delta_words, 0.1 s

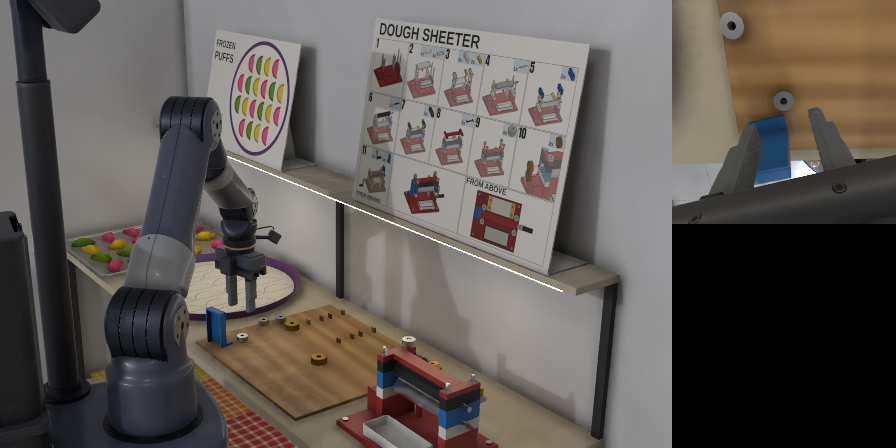R -205 769 1838, 0 100 0, 76 0 -65, 44. Base. Camera 1669, 0 31 95, 100 0 0

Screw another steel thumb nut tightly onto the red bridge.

R left 1 down 24 near 1 tipaway 0 close 2 B500500500
